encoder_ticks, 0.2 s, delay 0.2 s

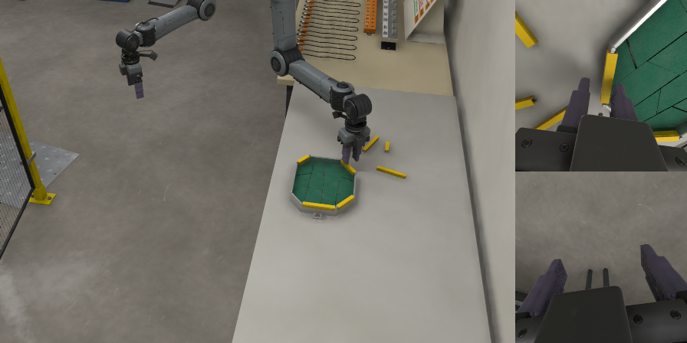R joints 13 -4 -17 79 -1 -92 18, 491 -100 59, 0 0 -100, 0 -100 0, 94. L joints 0 2 100 94 -6 -95 -7, -17 646 65, 0 1 -100, 100 -5 0, 29. Torso joints 603. Base. Camera 950 1812 1301, -35 -67 -66, -89 46 1
2198,2000,1852,2941,2041,997,2258,94,2053,2065,3185,3122,1979,962,1969,29,603,0,0,2048

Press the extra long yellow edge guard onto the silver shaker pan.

2199,2000,1852,2941,2041,997,2258,94,2117,1973,3383,3249,1821,945,1648,29,603,0,0,2048
